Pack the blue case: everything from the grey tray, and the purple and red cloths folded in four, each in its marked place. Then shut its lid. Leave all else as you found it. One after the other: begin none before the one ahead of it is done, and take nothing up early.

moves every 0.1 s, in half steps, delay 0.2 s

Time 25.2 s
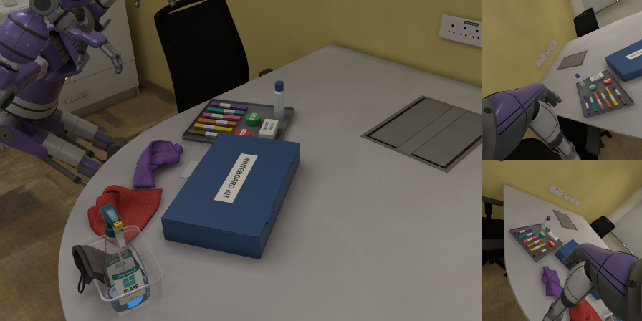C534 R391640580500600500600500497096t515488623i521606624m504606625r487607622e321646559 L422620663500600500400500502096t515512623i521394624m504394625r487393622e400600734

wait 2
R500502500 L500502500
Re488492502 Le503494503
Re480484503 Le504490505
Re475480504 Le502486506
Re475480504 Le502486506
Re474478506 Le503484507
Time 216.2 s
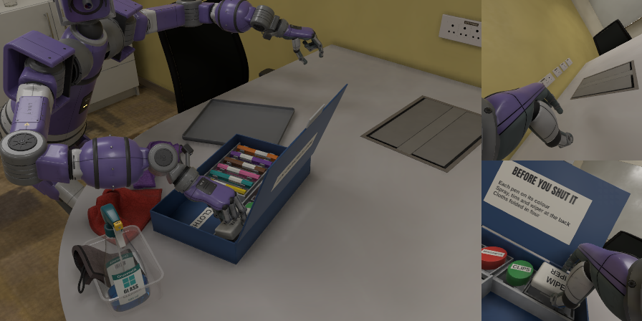C534 R486696473530595503584475452029t516517624i515577625m506545563r490543556e377643469 L555672659540592498408540505027t515482625i515424626m506456574r490460566e446639696

R500508500
R500508500
R500508500
R500508500
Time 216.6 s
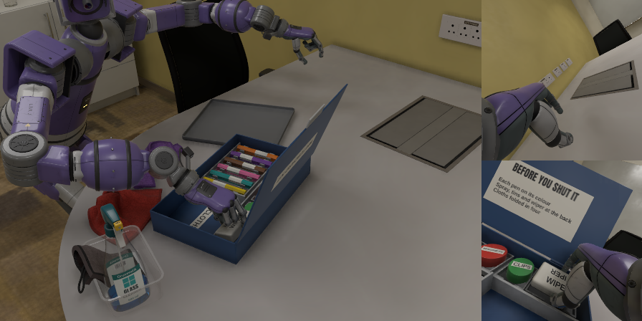C534 R486697473530595503584475452029t516517624i515577625m506545563r490543556e378644469 L555672659540592498408540505027t515482625i515424626m506456574r490460566e446639696

R500508500
R500506500t500514497i502484497
R500506500
R500506500
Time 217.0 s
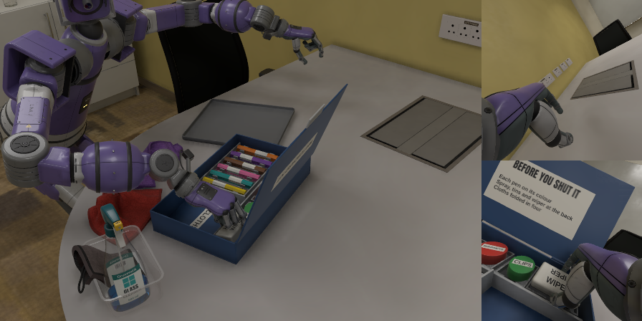C534 R486699473530595503584475452028t516517624i515577626m506545563r490543556e378645469 L555672659540592498408540505027t515482625i515424626m506456574r490460566e446639696

R500498500
hold
hold
R500500500
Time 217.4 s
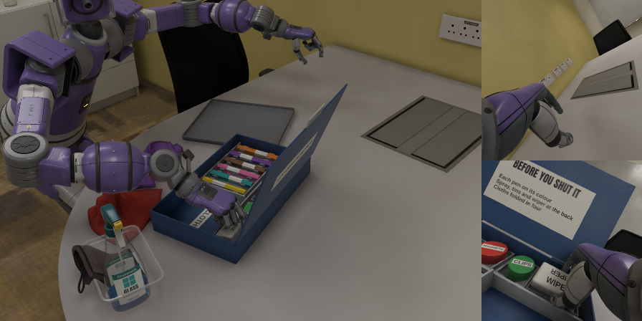C534 R486699473530595503584475452029t516517624i515576625m506545563r490543556e378645469 L555672659540592498408540505027t515482625i515424626m506456574r490460566e446639696

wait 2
R498498501500500497500
R497496503500502497500
R498496501499502498500
Rt500511499i501489499
R500500500t500504500i500496500
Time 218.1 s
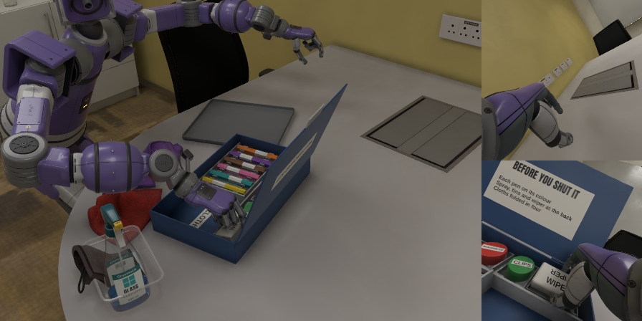C534 R486699473531595503583474451029t516517624i515576625m506545563r490543556e377645469 L555672659540592498408540505027t515482625i515424626m506456574r490460566e446639696

Rt500499500i500501500
Rt500499500i500501500
Rt500499500i500501500
hold
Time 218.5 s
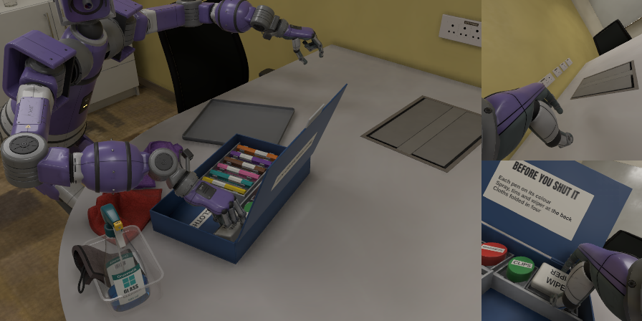C534 R486699473531595502583474451030t515516624i515577626m506545563r490543556e377645469 L555672659540592498408540505027t515482625i515424626m506456574r490460566e446639696

Rt500497500i500502500
Rt500495500i500504500
hold
R500498500t500494500i500505500
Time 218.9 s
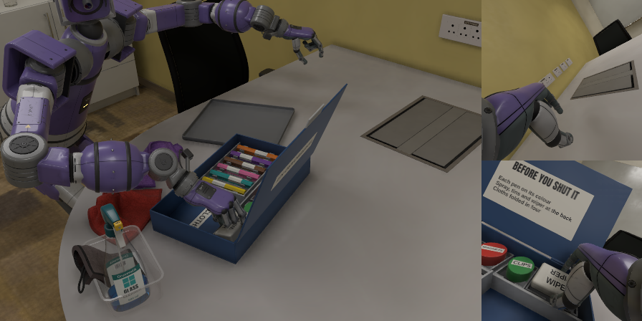C534 R486699473531595502583474451031t515515624i515578626m506545563r490543556e377645469 L555672659540592498408540505027t515482625i515424626m506456574r490460566e446639696

Rt500493499
R500500500i500506499
Rt500493500i500506499
Ri500506499
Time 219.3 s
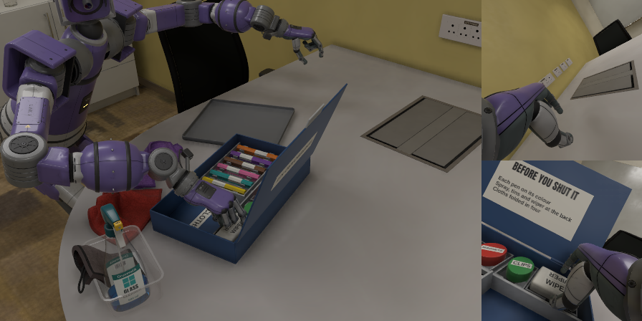C534 R486698473531595503583474451033t516514624i515579626m506545563r490543556e377645469 L555672659540592498408540505027t515482625i515424626m506456574r490460566e446639696

Rt500493501i500506500
Ri500507500
Rt499492500
hold
R500500500t499491500i499507500
R497494500i499508500
R494484499t499490500
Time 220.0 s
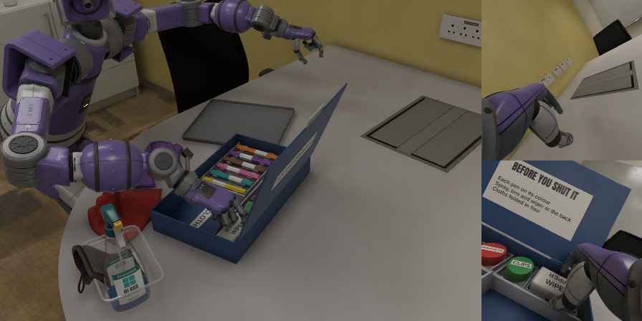C534 R486698474531595503583474451034t516513624i516580625m506545563r490543556e377645469 L555672659540592498408540505027t515482625i515424626m506456574r490460566e446639696

R492470499t499497500i499506500
R489460499t500503501i500500501m500499511r500497510
R487456500t500510501i500490501m500499510r500497509
R485458504t501513500i501486500m500500505r500499504
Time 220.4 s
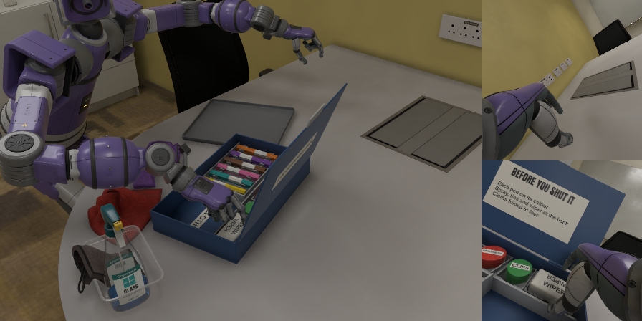C534 R484694473531595502583474451046t515505624i515588625m506545563r490543556e376644469 L555672659540592498408540505027t515482625i515424626m506456574r490460566e446639696

R485456504t500499500i500501500m500500503r500500503
R485460504t500499500i500502500r500500502
R488466504i500504500
R491474502t500499500i500501500
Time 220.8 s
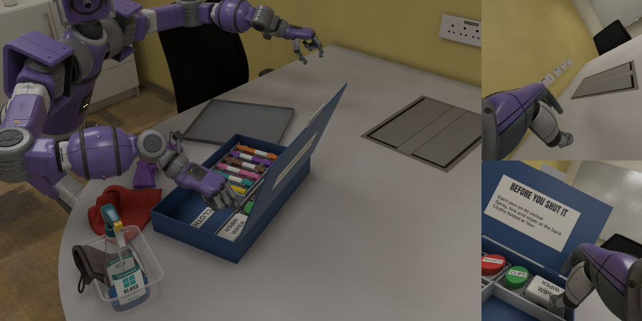C534 R481685474531595502583474451034t515513624i515580626m506543572r490540564e372641468 L555672659540592498408540505027t515482625i515424626m506456574r490460566e446639696

hold
hold
R500500500
hold
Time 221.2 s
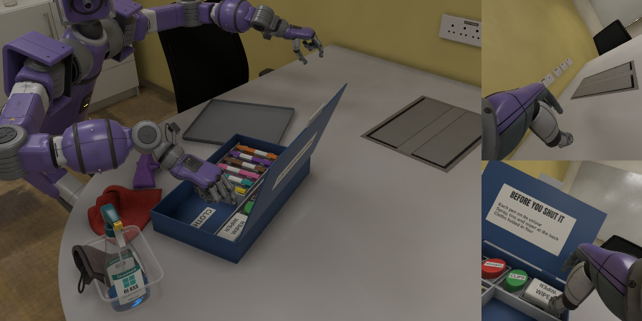C534 R480681474531595502583474451037t515511625i515583626m506543574r490540566e370639468 L555672659540592498408540505027t515482625i515424626m506456574r490460566e446639696

hold
B494497500
B484493500
B472487500
B462482499
B453478499
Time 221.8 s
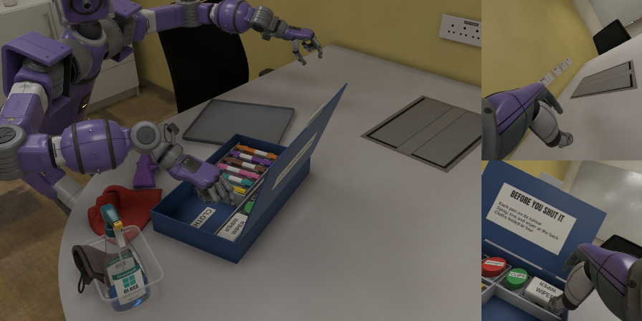C534 R478681474531595502583474451037t515511625i515583626m506543574r490540566e368639467 L553673658539592498408539505027t515482625i515424626m506456574r490460566e443639696

B446475499
B442474500
B440473500
B439472499
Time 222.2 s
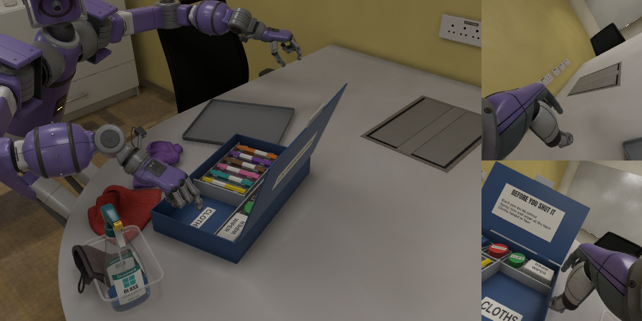C534 R457681471531595502583474451037t515511625i515583626m506543574r490540566e347639465 L532672655540592498408540505027t515482625i515424626m506456574r490460566e423639693

B441473499
B446475499
B453478500
B462482500
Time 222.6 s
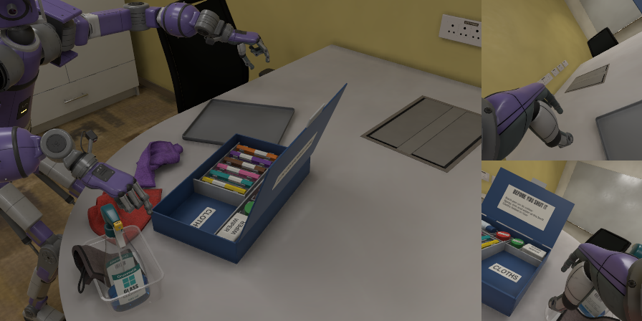C534 R428680468531595502583474451037t515511625i515583626m506543574r490540566e319639462 L504672652540592498408540506027t515482625i515424626m506456574r490460566e396639690

B472488500
B483493499
B494497499
hold
